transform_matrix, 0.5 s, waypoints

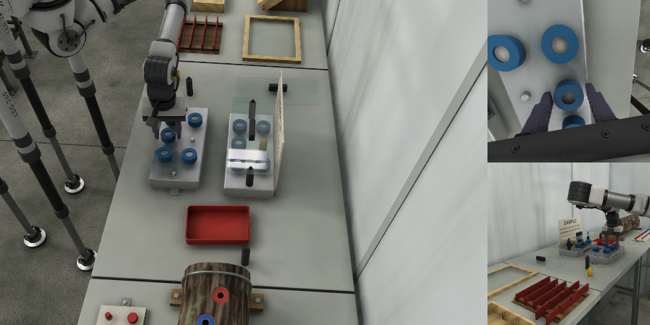R 546 -44 65, 0 0 -100, -93 -38 0, 50. Base. Camera 988 -749 968, -18 60 -78, 94 34 4
matrix: 0.378 -0.926 -0.003 0.546 -0.926 -0.378 0.003 -0.044 -0.004 0.002 -1.000 0.065; gripper: 0.050
base: 0.000 0.000 0.000

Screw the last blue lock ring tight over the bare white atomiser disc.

matrix: 0.999 -0.041 -0.005 0.546 -0.041 -0.999 -0.002 -0.044 -0.005 0.002 -1.000 0.065
